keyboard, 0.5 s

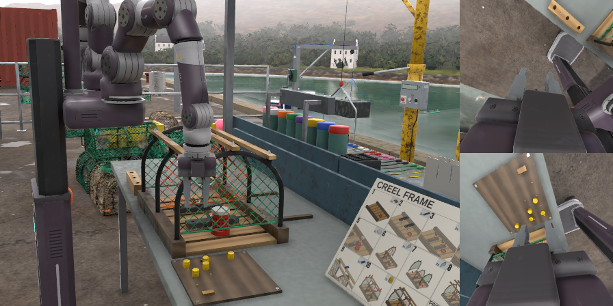R -79 380 1153, -1 100 1, -99 -1 -13, 36. L -614 122 1987, 0 100 1, 64 0 -77, 40. Base. Camera 591, 0 21 98, 100 -2 0

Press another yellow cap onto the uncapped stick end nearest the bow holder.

R> f108 s9 e9
